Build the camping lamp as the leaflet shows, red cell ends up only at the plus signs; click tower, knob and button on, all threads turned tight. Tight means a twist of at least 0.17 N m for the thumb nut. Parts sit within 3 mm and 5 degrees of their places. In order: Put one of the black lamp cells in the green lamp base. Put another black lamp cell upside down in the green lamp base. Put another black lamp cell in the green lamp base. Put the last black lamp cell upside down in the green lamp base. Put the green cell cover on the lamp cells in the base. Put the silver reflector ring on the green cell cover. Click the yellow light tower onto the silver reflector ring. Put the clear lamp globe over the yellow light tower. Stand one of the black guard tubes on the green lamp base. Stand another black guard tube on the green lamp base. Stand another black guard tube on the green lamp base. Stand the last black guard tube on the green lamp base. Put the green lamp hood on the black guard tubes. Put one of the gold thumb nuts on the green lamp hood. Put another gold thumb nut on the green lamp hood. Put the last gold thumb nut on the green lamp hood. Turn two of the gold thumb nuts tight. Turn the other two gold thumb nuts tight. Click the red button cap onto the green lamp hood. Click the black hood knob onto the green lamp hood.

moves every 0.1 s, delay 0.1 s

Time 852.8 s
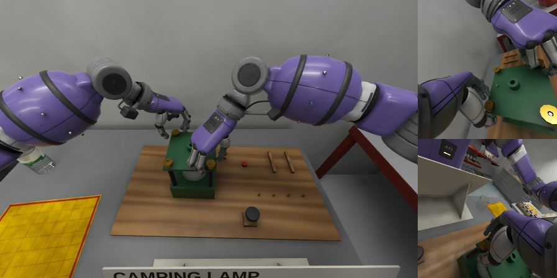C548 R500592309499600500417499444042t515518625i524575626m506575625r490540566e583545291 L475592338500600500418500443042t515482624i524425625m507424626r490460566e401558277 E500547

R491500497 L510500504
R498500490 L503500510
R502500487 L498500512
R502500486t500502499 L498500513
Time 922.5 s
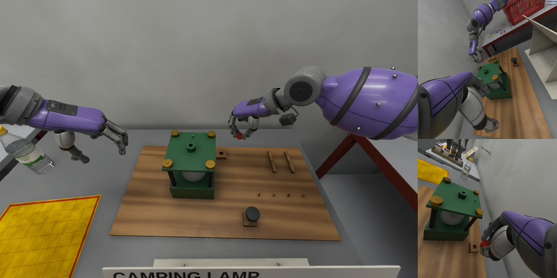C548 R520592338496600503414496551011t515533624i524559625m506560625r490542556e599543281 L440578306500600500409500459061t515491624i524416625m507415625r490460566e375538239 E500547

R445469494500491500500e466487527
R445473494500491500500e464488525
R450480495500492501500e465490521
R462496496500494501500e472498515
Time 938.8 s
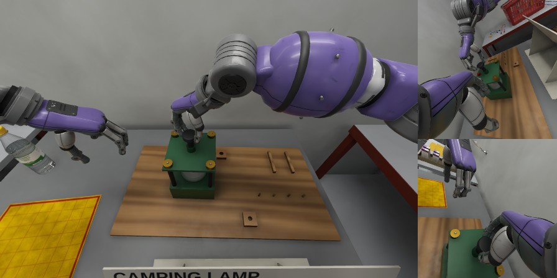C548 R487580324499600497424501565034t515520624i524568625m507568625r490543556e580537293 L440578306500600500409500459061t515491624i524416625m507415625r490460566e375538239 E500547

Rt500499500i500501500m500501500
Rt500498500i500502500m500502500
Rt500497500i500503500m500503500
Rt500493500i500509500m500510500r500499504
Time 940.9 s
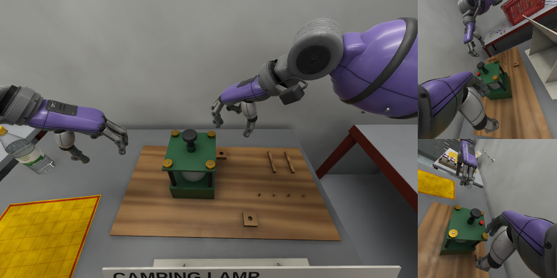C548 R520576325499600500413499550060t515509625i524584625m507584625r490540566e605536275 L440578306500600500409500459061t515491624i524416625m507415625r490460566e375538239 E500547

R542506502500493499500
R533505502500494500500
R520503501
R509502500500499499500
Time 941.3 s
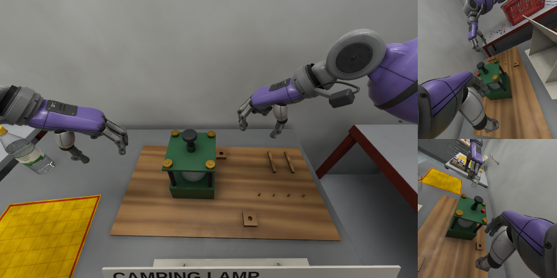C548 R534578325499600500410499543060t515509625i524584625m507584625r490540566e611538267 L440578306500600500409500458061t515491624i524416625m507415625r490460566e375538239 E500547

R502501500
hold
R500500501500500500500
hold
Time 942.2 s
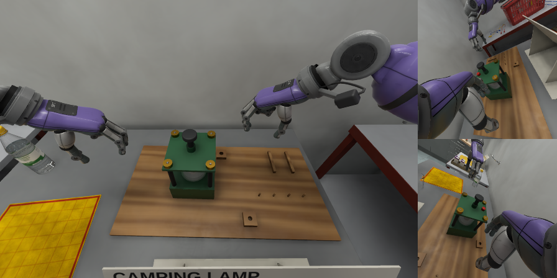C548 R535578326500600500410500543060t515509625i524584625m507584625r490540566e611538267 L440578306500600500409500459061t515491624i524416625m507415625r490460566e375538239 E500547

done
